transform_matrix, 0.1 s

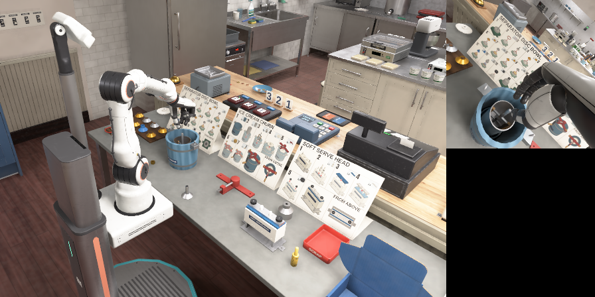R 505 251 247, 7 2 -100, 96 28 7, 22, tips 21 45 177, 34 89 178, 9 88 178, -14 57 94, -30 55 85. Base. Camera -501 -1081 1133, 60 60 -53, 73 -69 4
matrix: -0.286 0.956 0.069 0.505 0.958 0.285 0.025 0.251 0.004 0.073 -0.997 0.247; gripper: 0.022; thumb: 0.021 0.045 0.177; index: 0.034 0.089 0.178; middle: 0.009 0.088 0.178; ring: -0.014 0.057 0.094; little: -0.030 0.055 0.085
base: 0.000 0.000 0.000

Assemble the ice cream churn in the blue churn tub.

matrix: -0.286 0.956 0.068 0.505 0.958 0.285 0.025 0.249 0.004 0.073 -0.997 0.248
base: 0.001 0.007 0.000
